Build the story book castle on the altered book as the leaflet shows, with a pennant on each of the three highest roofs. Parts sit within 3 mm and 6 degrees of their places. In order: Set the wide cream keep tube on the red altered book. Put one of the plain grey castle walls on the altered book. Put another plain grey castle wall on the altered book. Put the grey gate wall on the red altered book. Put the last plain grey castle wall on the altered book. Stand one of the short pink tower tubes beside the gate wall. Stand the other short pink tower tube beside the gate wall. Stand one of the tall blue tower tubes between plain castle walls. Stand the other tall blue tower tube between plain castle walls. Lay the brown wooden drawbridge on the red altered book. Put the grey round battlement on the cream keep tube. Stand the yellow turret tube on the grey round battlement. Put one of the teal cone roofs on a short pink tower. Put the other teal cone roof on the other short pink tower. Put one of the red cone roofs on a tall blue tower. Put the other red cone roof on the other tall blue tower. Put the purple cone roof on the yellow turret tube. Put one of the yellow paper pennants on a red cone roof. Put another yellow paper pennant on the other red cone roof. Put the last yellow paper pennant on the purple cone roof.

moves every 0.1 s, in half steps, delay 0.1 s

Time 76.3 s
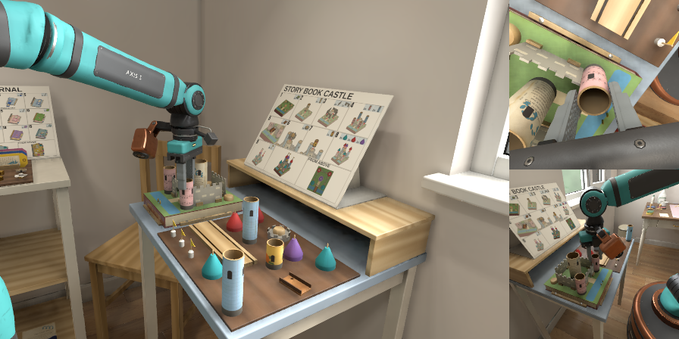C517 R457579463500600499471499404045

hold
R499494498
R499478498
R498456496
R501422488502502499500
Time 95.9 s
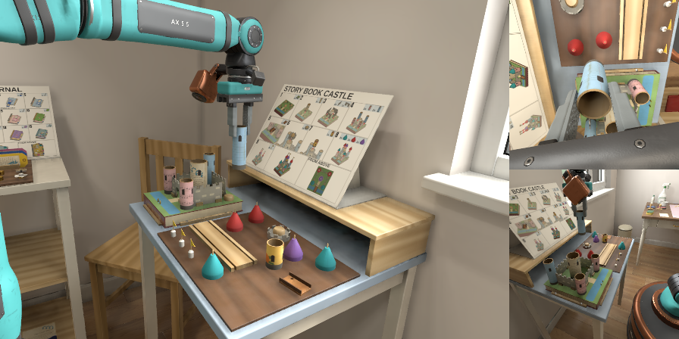C517 R490540465501600500427500431035

R463562598
R474596566
R485614534
R493614512
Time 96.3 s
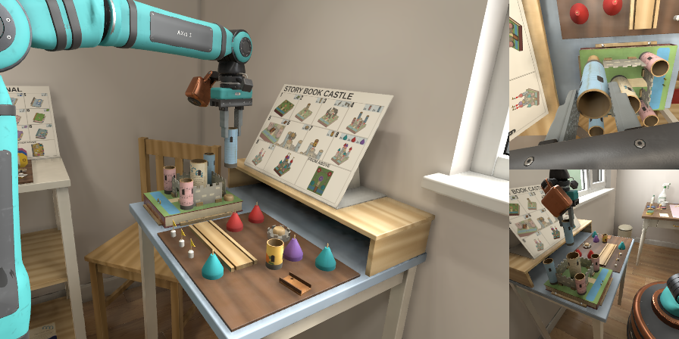C517 R485550480501600499427500431035

R497590504
R499564498
R499534498
hold
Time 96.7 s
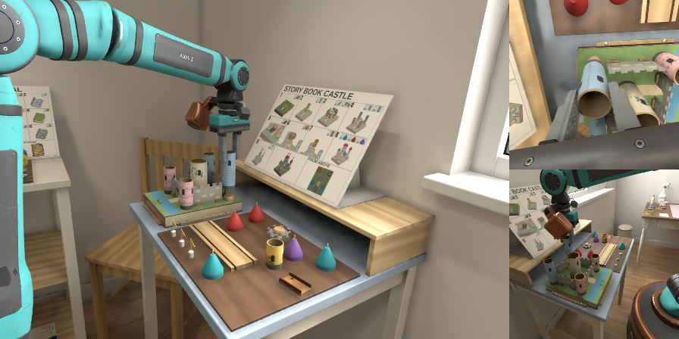C517 R484565482500600500427500431035

hold
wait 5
R500496496
hold
hold
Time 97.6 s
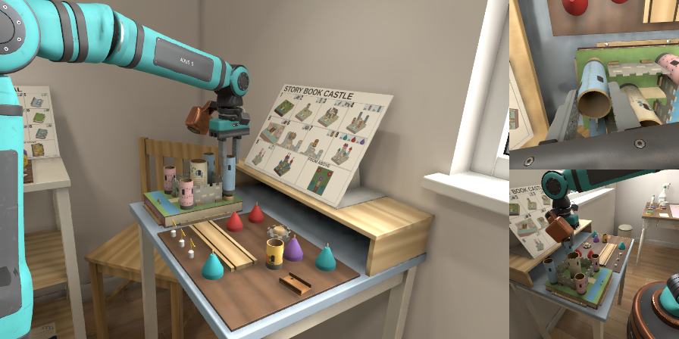C517 R484567482500600500427500431035

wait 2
R497500499
R497504499
R497508499
R499512498
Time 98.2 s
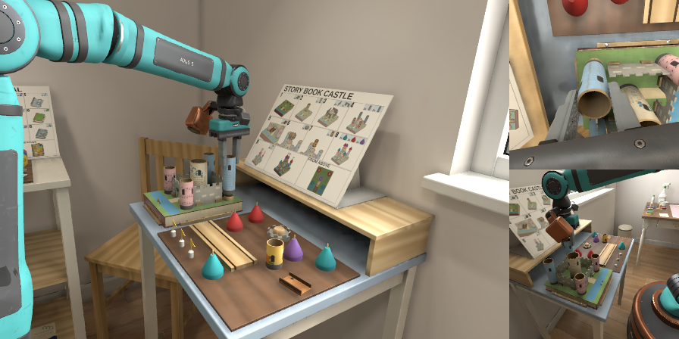C517 R484567482500600500427500431035

R498512496
R498514496
R499514498
R499514498
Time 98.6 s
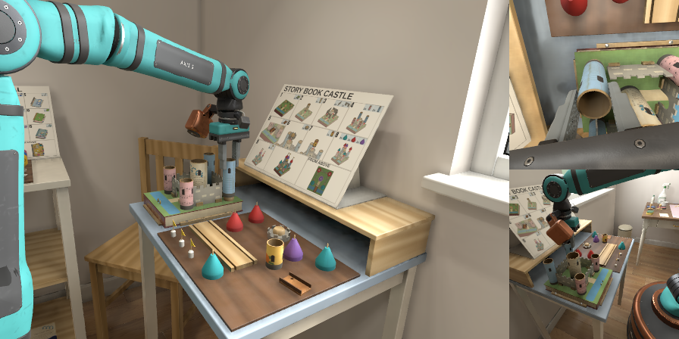C517 R484570481500600500427500431035

R499512498
R499512498
hold
hold
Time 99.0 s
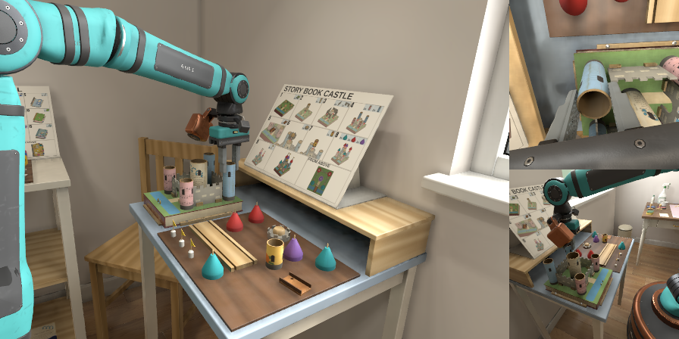C517 R484572481500600500427500431035

hold
hold
R498498496500500500510
hold
hold
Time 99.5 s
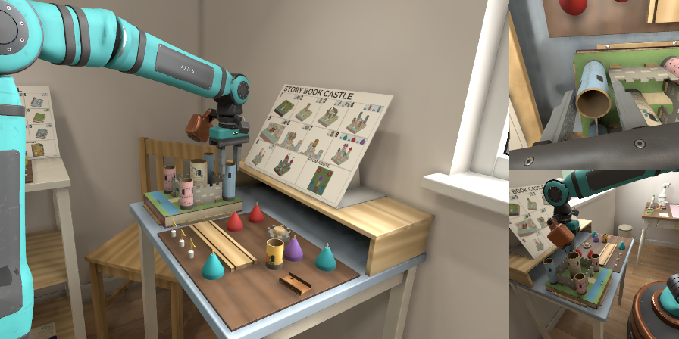C517 R484572481500600500427500431045

hold
R499494498
R499476498
R500454496
R503424488
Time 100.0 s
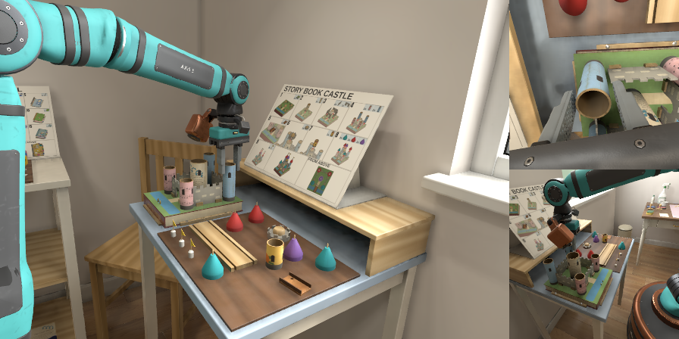C517 R484571481500600500427500431045

R509406473
R524418439
R539444406
R550474378
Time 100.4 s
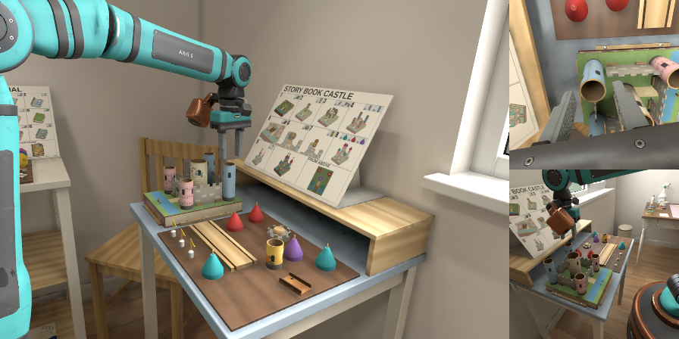C517 R486558476500600500427500431045

R552488370
R553496367
R554498369
R553500367
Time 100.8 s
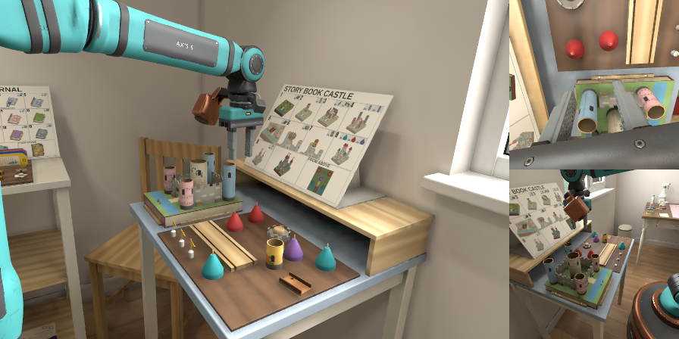C517 R495556455500600501427500431045

R553498367
R553500367
R553500367
R554506369
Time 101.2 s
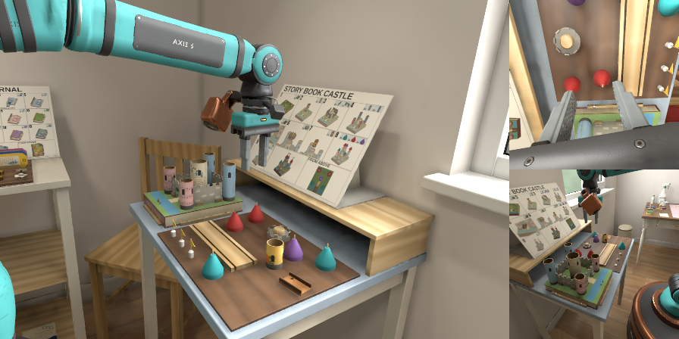C517 R504556434500600501427501431045

R554516369
R553528372
R551542375
R546562384
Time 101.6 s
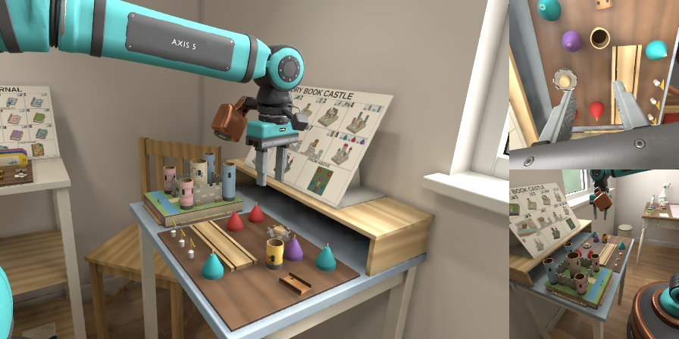C517 R513559413500600501427501431045

R543580397
R536600414
R529612431
R517616452
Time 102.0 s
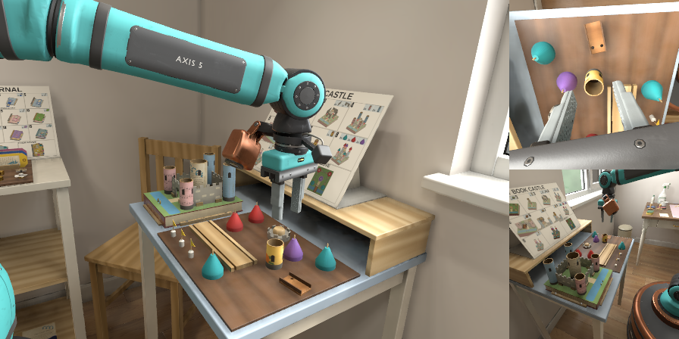C517 R520572396500600501427501431045

R510612471
R504590485
R501564493
R498534496
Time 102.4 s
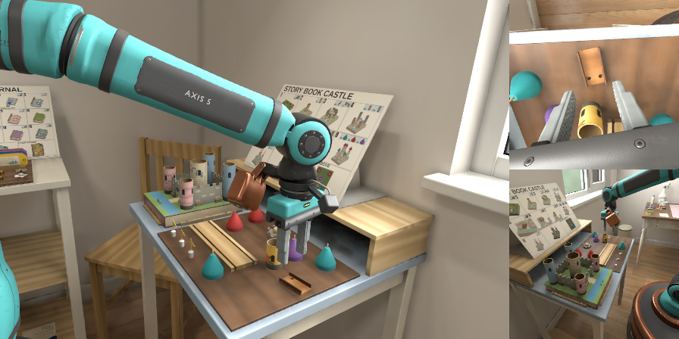C517 R522590391500600500427500431045

hold
hold
R500498500
hold
hold
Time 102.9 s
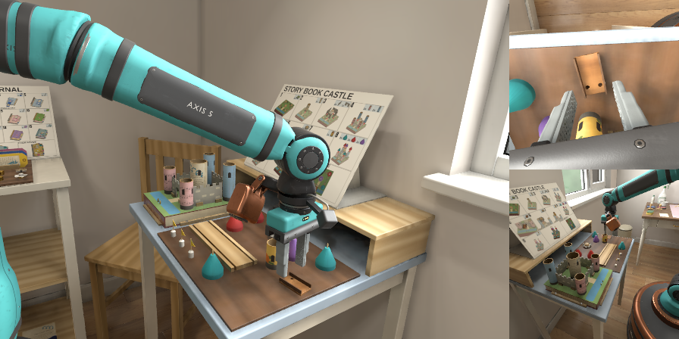C517 R522593391500600500427500431045

hold
hold
R498498501
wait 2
R498508501
R498520501500502500500
R498530501
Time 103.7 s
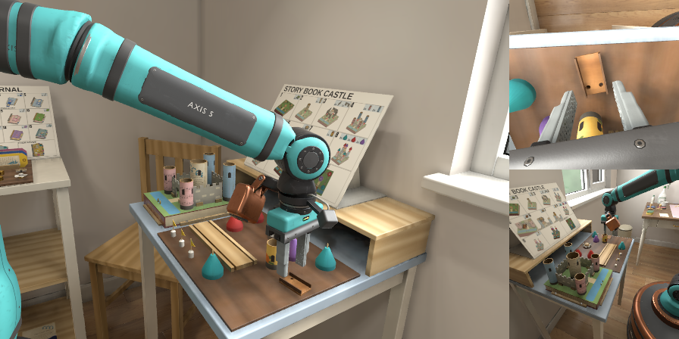C517 R522593391500600500427500431045

R500532500
R497528499
R499522498
hold
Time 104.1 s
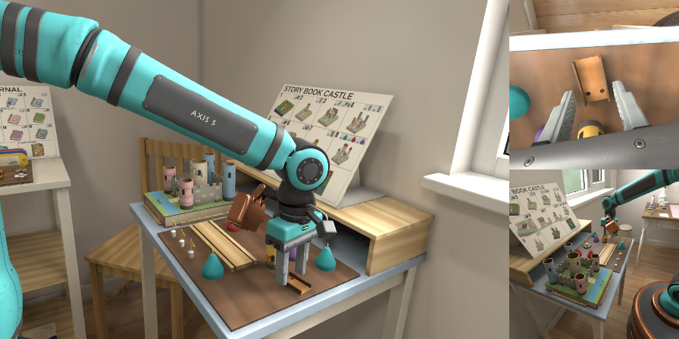C517 R522599391500600500427500432045

hold
hold
R498498501500500500497
hold
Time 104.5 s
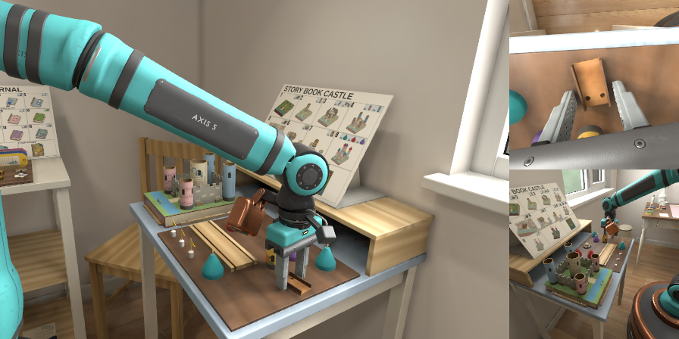C517 R522600391500600500427500432045

R498498501500500500497
hold
R497498499500500500497
hold
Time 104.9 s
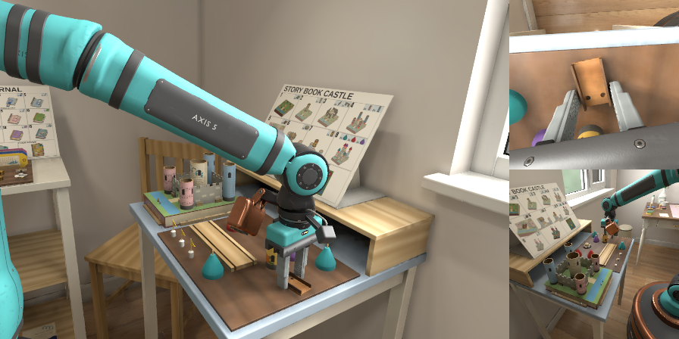C517 R522600392500600500427500432035

R497498499500500500497
hold
R500498500500500500497
hold
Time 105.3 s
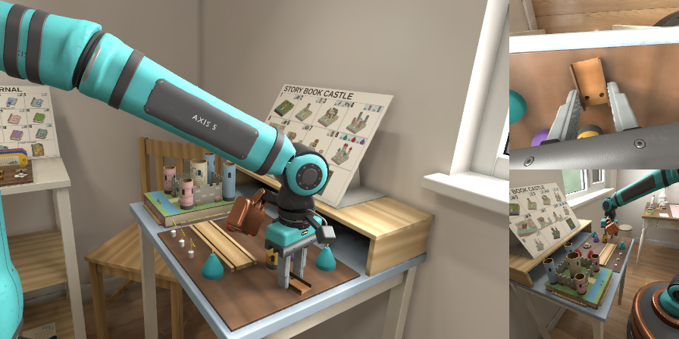C517 R522600391500600500427500432031

hold
R497498499
hold
hold
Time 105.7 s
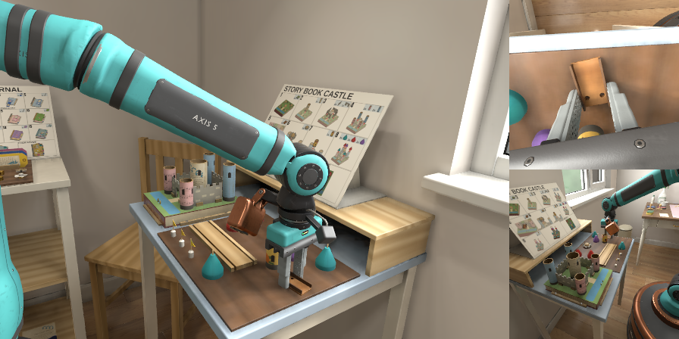C517 R522600391500600500427500432032

hold
R500478500
R498454501500498500500
R493418503500492500500
R486392511500482500500
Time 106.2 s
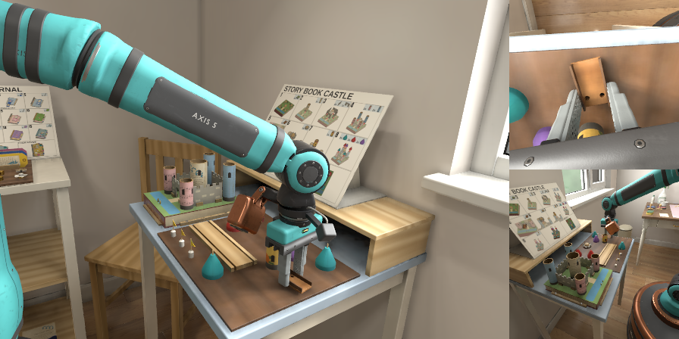C517 R522596392500600500427500432032

R471378523500472500500
R457380539500464500500
R438394555500460500500
R422412569500458500500
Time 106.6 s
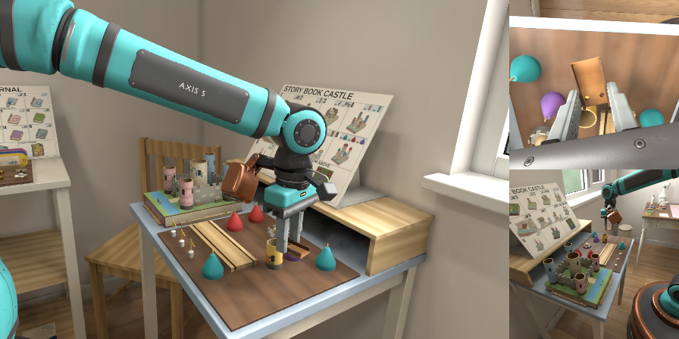C517 R517577396500600500439500421032

R410432579500456500500
R402452587500456500500
R398468592500456500500
R396482593500456500500
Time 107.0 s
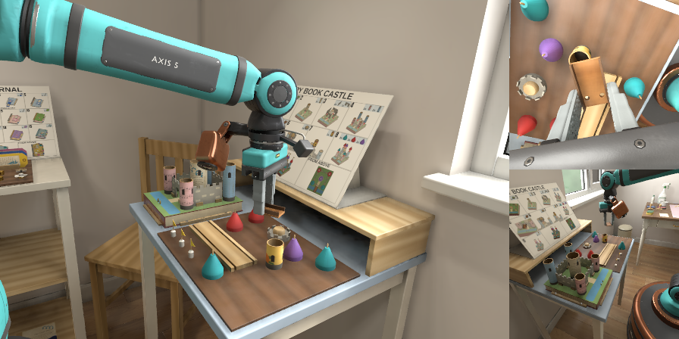C517 R503566409501600500460500408032

R394490594501456502500
R394496594501456502500
R394498594503456501500
R395500595503458501500
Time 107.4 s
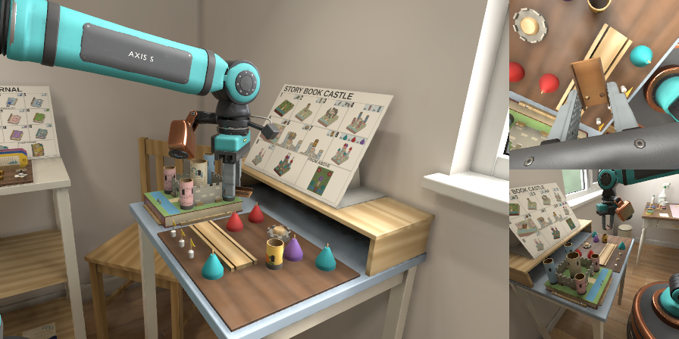C517 R486565424501600499484500401032

R394500594503458501500
R395500595501456502500
R394500594500456500500
R393500596500456500500
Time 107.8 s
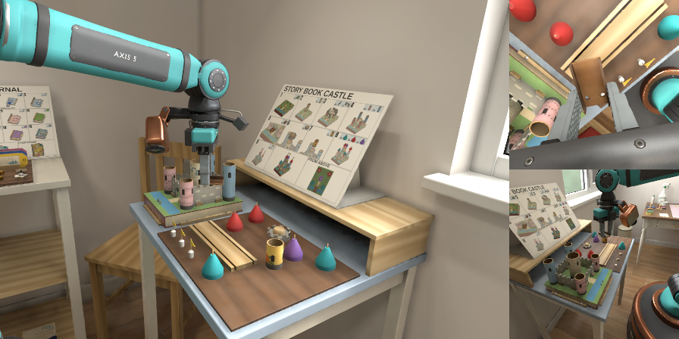C517 R470565440501600500508500400032

R392500594501456502500
R392500594501456502500
R394506594501456502500
R398518592503458501500
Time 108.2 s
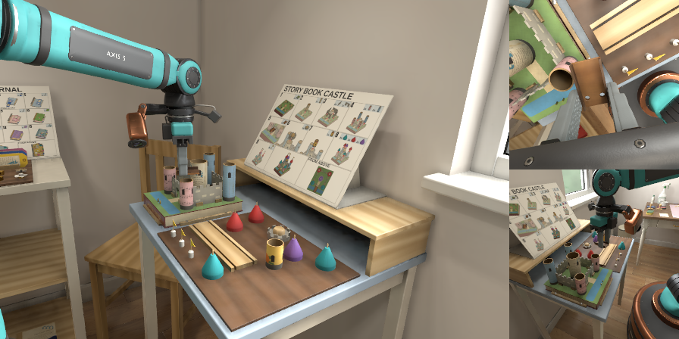C517 R452565456501600500532499405032

R411546581503462501500
R428576566503468501500
R453598541501478502500
R475604521
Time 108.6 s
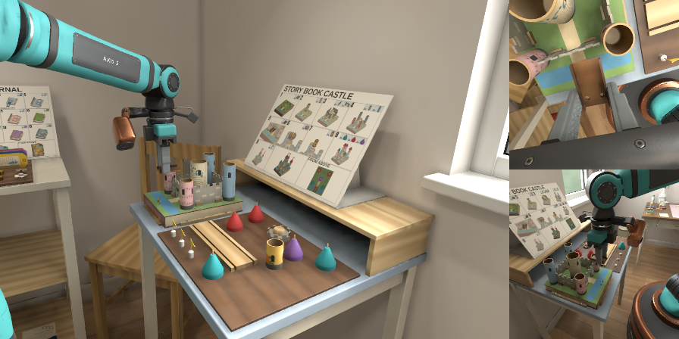C517 R439572469502600500552499414032

R492588506
R497564499
R499536498
hold
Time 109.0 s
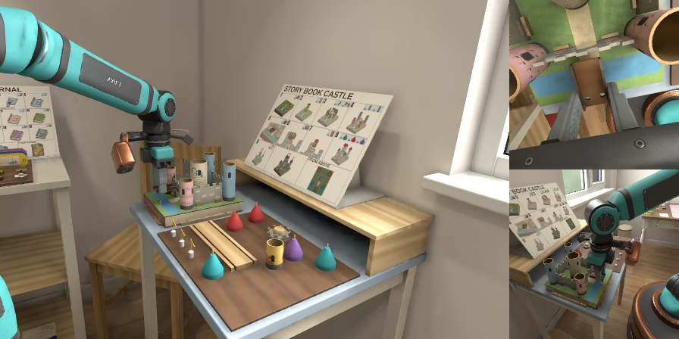C517 R437587470501600500554500416032

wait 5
R498498496
hold
hold
R498500496
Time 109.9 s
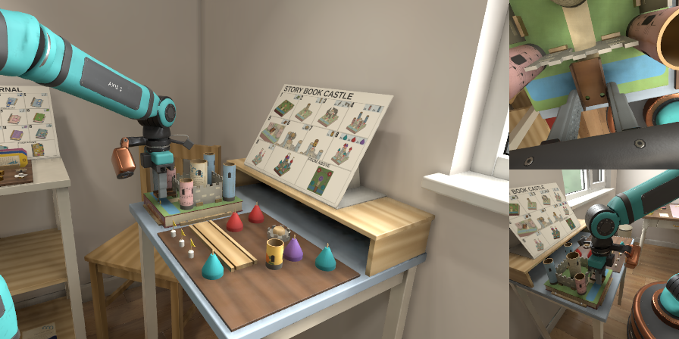C517 R437588470501600501554500416032

R500504496499498498500
R499508494
R498514496
R498516496500500500500
R499518498
